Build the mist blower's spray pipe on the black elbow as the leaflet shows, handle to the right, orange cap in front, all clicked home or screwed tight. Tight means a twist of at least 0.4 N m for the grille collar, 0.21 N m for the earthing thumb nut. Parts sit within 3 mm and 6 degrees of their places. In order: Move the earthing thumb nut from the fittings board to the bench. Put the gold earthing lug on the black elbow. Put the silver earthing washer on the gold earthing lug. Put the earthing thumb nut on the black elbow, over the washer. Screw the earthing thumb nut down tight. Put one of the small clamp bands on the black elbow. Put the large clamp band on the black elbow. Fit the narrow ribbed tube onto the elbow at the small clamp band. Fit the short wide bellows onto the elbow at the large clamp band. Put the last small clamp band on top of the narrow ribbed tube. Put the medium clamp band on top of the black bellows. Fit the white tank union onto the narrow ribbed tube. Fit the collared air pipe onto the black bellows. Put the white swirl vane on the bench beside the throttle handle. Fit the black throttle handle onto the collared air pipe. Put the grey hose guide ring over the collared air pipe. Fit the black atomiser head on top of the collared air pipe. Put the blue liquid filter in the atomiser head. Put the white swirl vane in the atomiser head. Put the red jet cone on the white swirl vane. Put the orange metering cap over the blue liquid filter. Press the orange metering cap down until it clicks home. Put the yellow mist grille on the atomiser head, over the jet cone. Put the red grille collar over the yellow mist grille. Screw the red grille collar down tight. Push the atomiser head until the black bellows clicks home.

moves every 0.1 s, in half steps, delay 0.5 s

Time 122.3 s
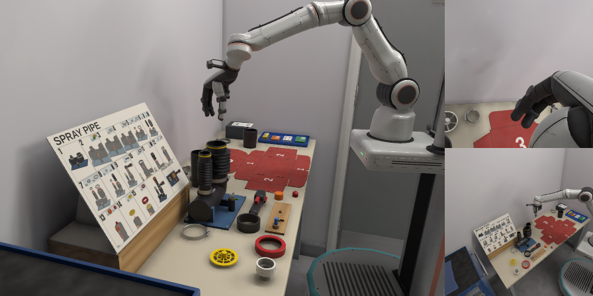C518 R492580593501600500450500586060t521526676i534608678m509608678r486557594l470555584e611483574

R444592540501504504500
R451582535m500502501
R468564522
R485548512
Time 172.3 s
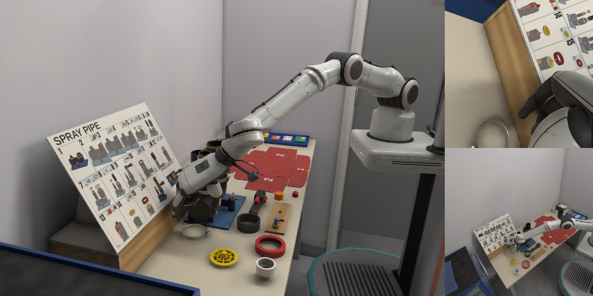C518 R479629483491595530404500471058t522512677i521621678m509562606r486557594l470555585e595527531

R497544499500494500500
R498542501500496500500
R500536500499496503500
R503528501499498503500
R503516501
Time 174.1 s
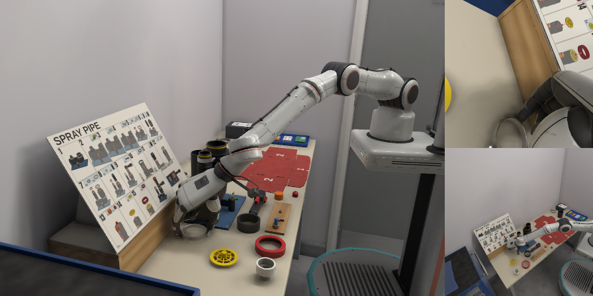C518 R478641482489595529406500466049t521517677i521613678m509562606r486557594l470555585e593535530

Rm500500495r500500496l501501496
R501488502t500514498i501486498m500500495r500500496l501501496
R501472502r500500496
R503462501t501514499m500500496r500501496l500501497
R503462503m500500496r499501496l500501497
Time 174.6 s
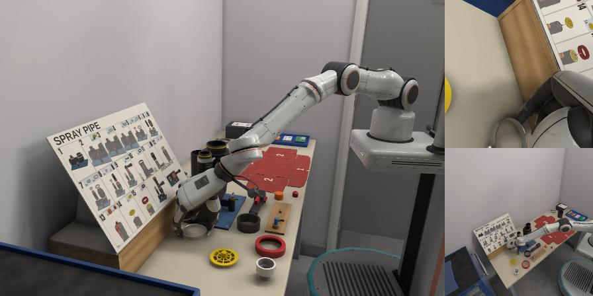C518 R478641482489595529406500466045t522519677i521610678m509561602r486557591l470556582e593534530

R503468501
Rm500501496r499501496l500501497
hold
hold
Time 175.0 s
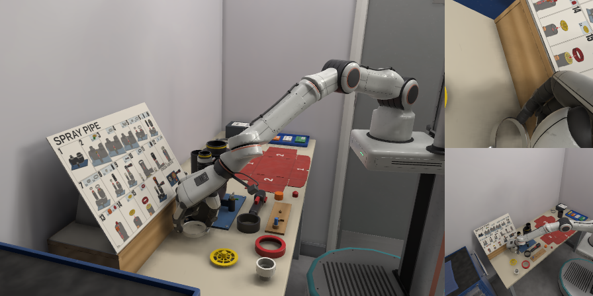C518 R478637482489595529406500466045t521519676i521610678m509561597r486557586l470557578e594533531

Rm500502498r500502498l500501499
R501484497
R498462490
R497434486
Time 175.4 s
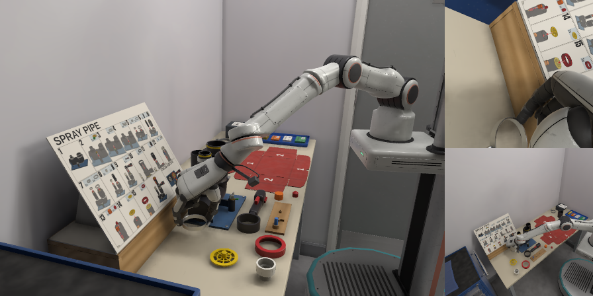C518 R478633482489595529406500466045t521519677i521609678m509562591r486558581l469558573e595529531

R498408488
R499388492
R502374499
R502370506
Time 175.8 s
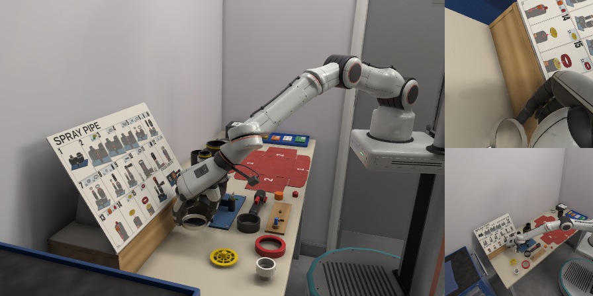C518 R478631482489595529406500466046t521519677i521609678m509564589r486560580l469559573e595529531

R503370509
R508380523
R515388546
R522416573
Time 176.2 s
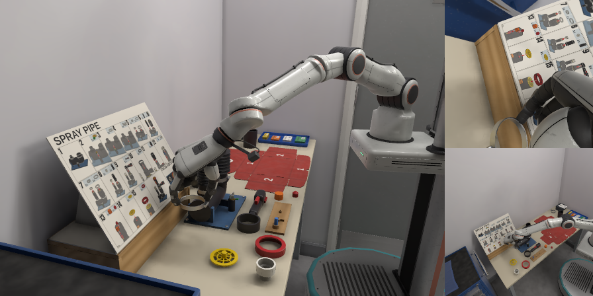C518 R477611479489595529406499466046t521519677i521609678m509564589r486560580l469559572e597523531

R530454593
R533482607
R534492615
R538496620501502497500
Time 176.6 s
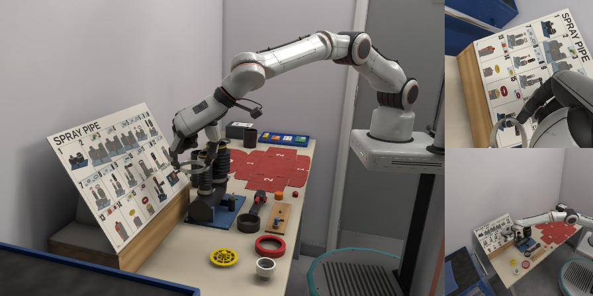C518 R478581484489595529406499466046t521519677i521609678m509564589r486560580l469559572e602507537

R538498622
R536502617
R531512604
R524526578
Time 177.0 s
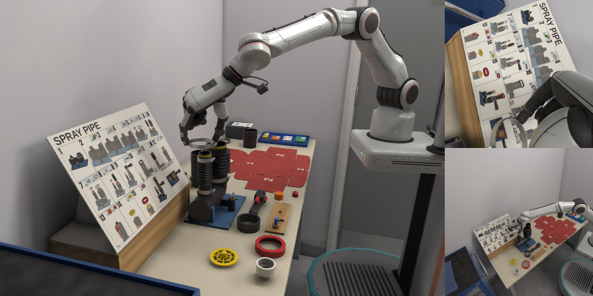C518 R485575506488595529406499466046t521519677i521609678m509564589r486560580l469559572e611489550

R513536540
R505536513
R503522503
hold
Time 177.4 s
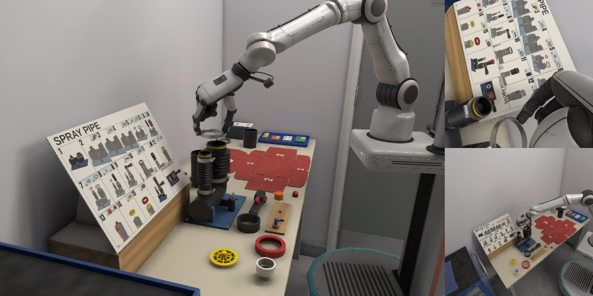C518 R492576528489595529406499466046t521519677i521609678m509564589r486560580l469559572e619480559

hold
hold
R502504499500502500500
R504512499497502499500
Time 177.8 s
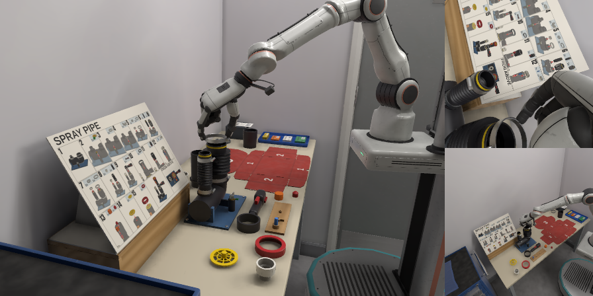C518 R494583536490595529406500466046t521519677i521609678m509564589r486560580l469559572e620479563

R504524501
R503530503
R503530501
R503524501
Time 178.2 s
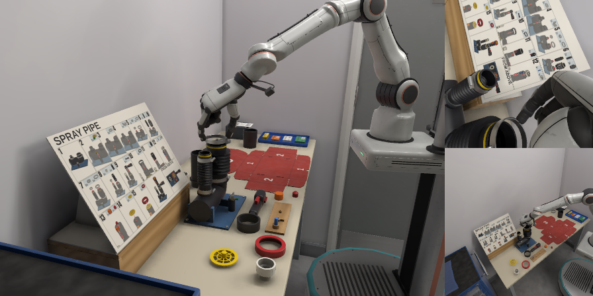C518 R494583536490595530406500467046t521519677i521609678m509564589r486560580l469559572e620479563

R503512501
hold
hold
Rt500511499i501490499r500501500
